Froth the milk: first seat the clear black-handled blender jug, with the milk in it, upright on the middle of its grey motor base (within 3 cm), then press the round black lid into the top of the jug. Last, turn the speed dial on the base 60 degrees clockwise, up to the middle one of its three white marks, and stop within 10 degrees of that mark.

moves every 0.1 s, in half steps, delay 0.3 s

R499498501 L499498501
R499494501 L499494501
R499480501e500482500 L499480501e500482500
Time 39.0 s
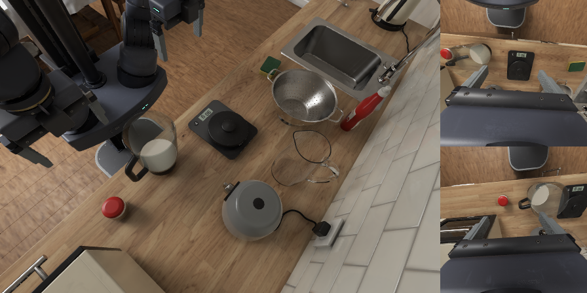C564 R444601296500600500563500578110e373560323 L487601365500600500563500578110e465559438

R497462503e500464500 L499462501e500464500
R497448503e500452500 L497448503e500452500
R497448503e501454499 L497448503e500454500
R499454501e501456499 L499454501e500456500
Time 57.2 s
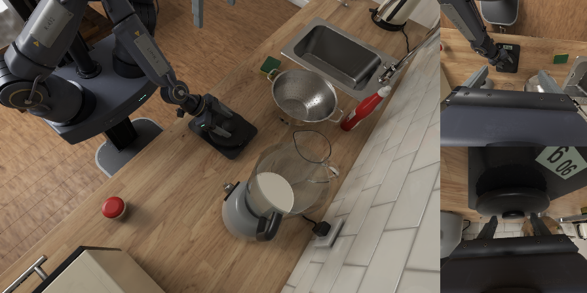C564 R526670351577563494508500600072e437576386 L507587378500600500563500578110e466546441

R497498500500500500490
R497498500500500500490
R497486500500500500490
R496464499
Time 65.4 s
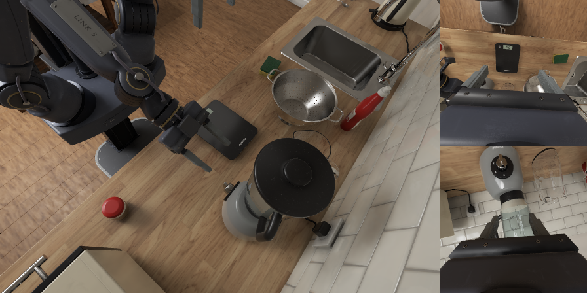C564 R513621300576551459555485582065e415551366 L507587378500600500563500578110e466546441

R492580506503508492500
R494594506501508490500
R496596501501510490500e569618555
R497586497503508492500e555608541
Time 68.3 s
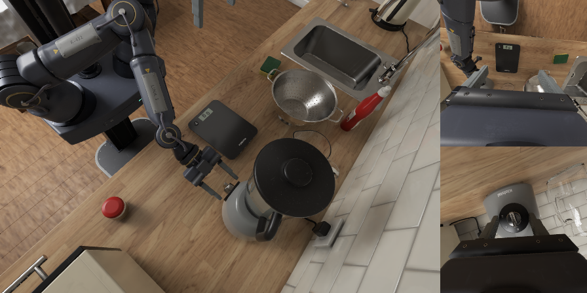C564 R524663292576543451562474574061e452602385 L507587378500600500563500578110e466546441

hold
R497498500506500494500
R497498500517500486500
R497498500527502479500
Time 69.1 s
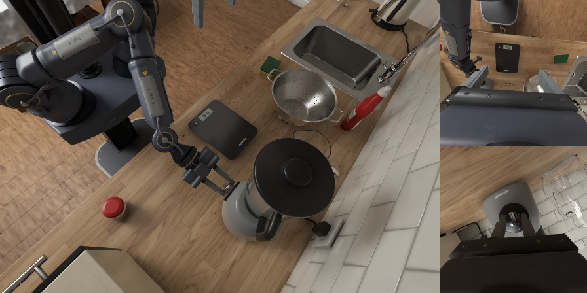C564 R524663292580540456559458569032e453599382 L508587378500600500563500578110e466546441

R499498501528502477500
R499498501528502477500
R499498501528500477500e508494466
R499498501528500477500
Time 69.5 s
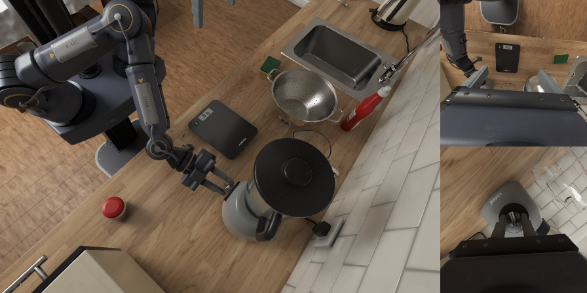C564 R524663292586535462551436558032e454596376 L507587378500600500563500578110e466546442

R499498501528502477500
R499498501528502477500
R499498501530502476500e507498465
R499498501528502477500
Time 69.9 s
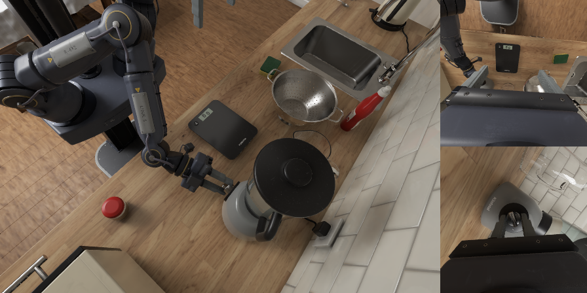C564 R524663293590528468540419542032e455595369 L507587378500600500563500578110e466546442

R499496501528502477500
R499496501523500483500
R499496501511500492500
R499498501503500497500
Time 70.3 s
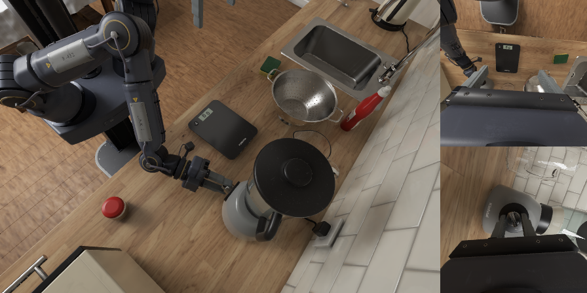C564 R524663293594519471526406524032e456594362 L507587378500600500563500578110e466546442

hold
hold
hold
hold
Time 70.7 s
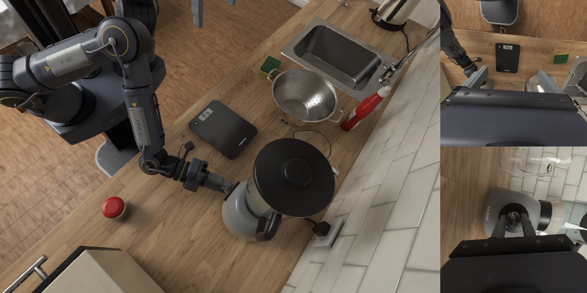C564 R524663293595515471520403516032e457593358 L507587378500600500563500578110e466546442

hold
R499498501500498500540
R499498501500498500540
R499498501500500500540
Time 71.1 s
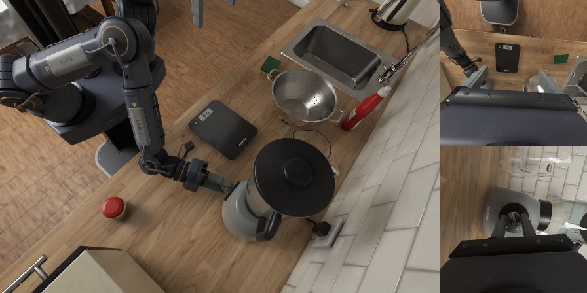C564 R524663293595515471520403516032e457593357 L507587378500600500563500578110e466546442

R499498501500500500540
R497498500500500500540
R496498499500500500530e501506504
hold
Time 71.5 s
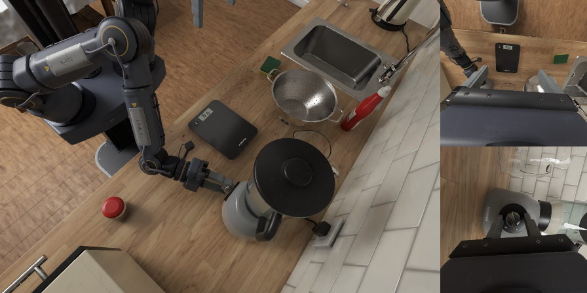C564 R524663293595515472520403516053e457593357 L507587378500600500563500578110e466546442

hold
hold
R486498506
R469496514
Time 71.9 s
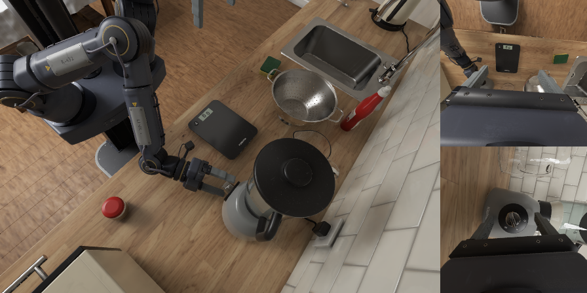C564 R524662293595515472520403516090e457593358 L507587378500600500563500578110e466546441

R451490524
R438484531e486480525
R436470533e480472531
R436458530e473460530
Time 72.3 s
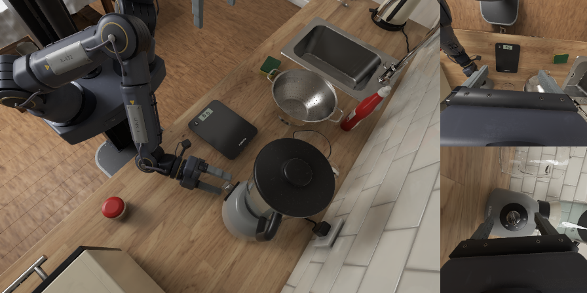C564 R520662295595515472520403516090e456592359 L507587378500600500563500578110e466546441

R446448526e468450524
R455450520
R466454517
R472458514
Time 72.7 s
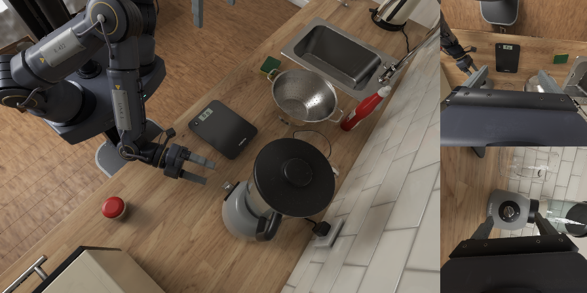C564 R508656301595515472520403516090e452586365 L507587378500600500563500578110e466546441

R480472509
R489486503
hold
hold
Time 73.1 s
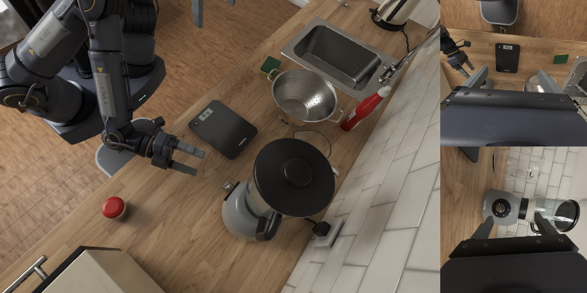C564 R502647305595515472520403516090e445576368 L507587378500600500563500578110e466546441

hold
hold
hold
hold
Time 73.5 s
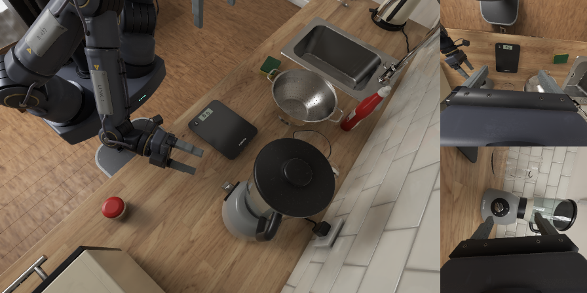C564 R501646305595515472520403516090e444575368 L507587378500600500563500578110e466546441

hold
hold
hold
hold
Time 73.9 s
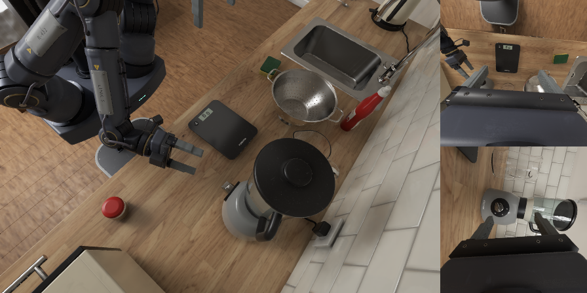C564 R501646305595515472520403516090e444575368 L507587378500600500563500578110e466546441

hold
hold
hold
hold
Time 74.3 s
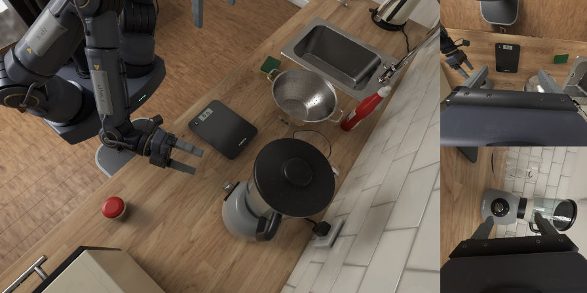C564 R501646305595515472520403516090e444575368 L507587378500600500563500578110e466546441

hold
hold
hold
hold
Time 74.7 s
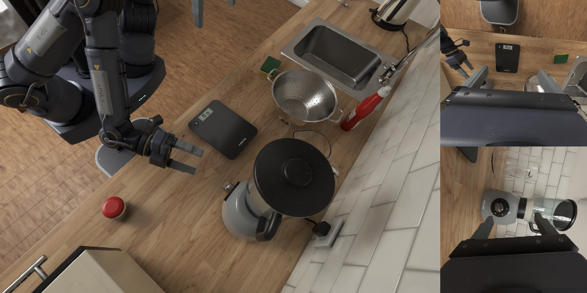C564 R501646305595515472520403516090e444575368 L507587378500600500563500578110e466546441

hold
hold
hold
hold
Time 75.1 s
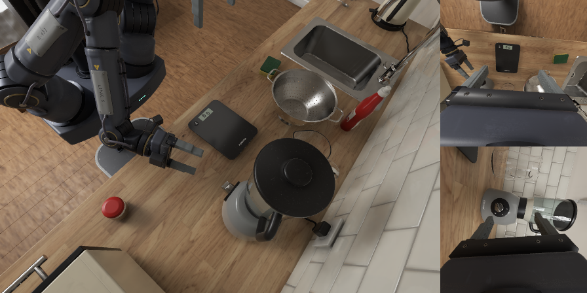C564 R501646305595515472520403516090e444575368 L507587378500600500563500578110e466546441

hold
hold
hold
hold
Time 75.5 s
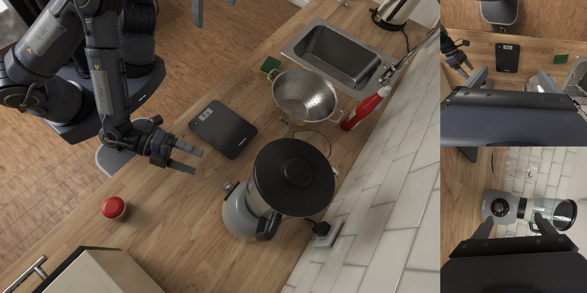C564 R501646305595515472520403516090e444575368 L507587378500600500563500578110e466546441

hold
hold
hold
hold
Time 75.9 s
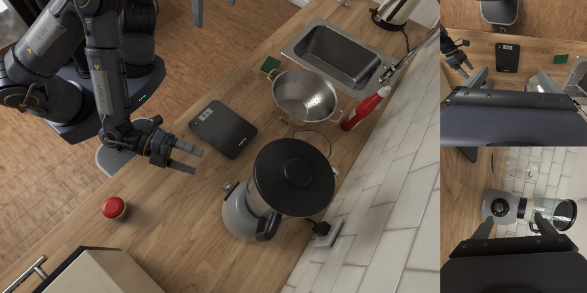C564 R501646305595515472520403516090e444575368 L507587378500600500563500578110e466546441

hold
hold
hold
hold
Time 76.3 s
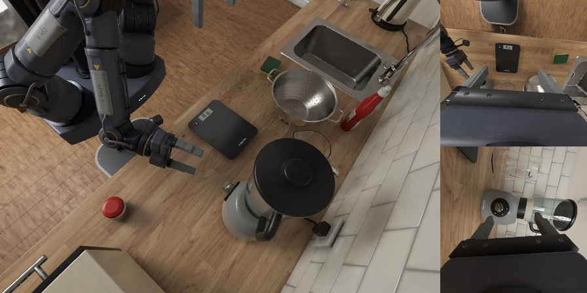C564 R501646305595515472520403516090e444575368 L507587378500600500563500578110e466546441

hold
hold
hold
hold
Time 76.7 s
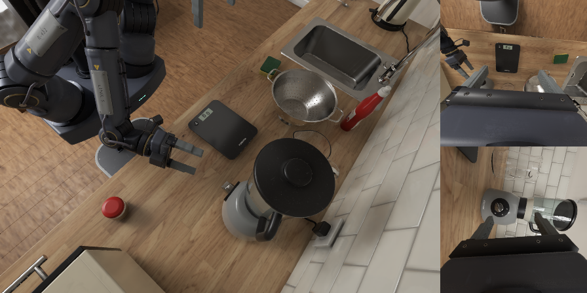C564 R501646305595515472520403516090e444575368 L507587378500600500563500578110e466546441

hold
hold
hold
hold
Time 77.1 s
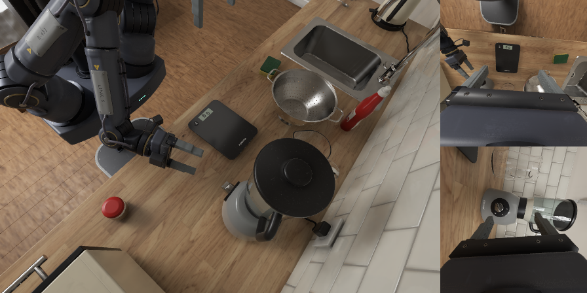C564 R501646305595515472520403516090e444575368 L507587378500600500563500578110e466546441

done
